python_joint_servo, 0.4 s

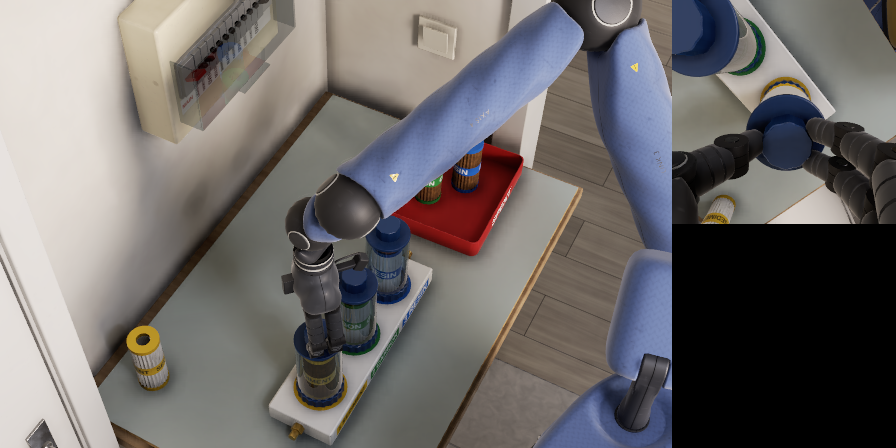R joints 139 4 -106 115 -56 38 41, 515 184 1082, 0 0 -100, -96 27 0, 32, tips 0 -28 176, 15 28 178, -15 27 178. Torso joints 560. Camera -287 648 2472, 54 -34 -77, -55 -84 -1
arm.servo_j([2.421, 0.065, -1.851, 1.999, -0.983, 0.671, 0.721])
arm.gripper.move(0.032)
arm.move_thumb(0.000, -0.028, 0.176)
arm.move_index(0.015, 0.028, 0.178)
arm.move_middle(-0.015, 0.027, 0.178)
torso.move(0.560)

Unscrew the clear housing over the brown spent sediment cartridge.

arm.servo_j([2.498, 0.041, -1.927, 2.006, -0.859, 0.698, -0.054])
arm.gripper.move(0.017)
arm.move_thumb(0.000, -0.002, 0.166)
arm.move_index(0.015, 0.006, 0.171)
arm.move_middle(-0.015, 0.009, 0.172)
torso.move(0.559)
